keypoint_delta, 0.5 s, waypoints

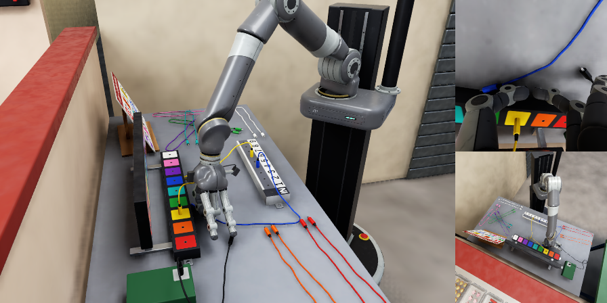R -75 714 895, -10 98 -18, 46 -11 -88, 6, tips 0 -16 158, 30 122 160, 0 13 160, -30 125 157. Base. Camera 1535, -1 48 88, 100 1 0

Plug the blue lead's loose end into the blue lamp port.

R501515503498500503502499495t500500500i500504496m500500500r500501500 B500500500
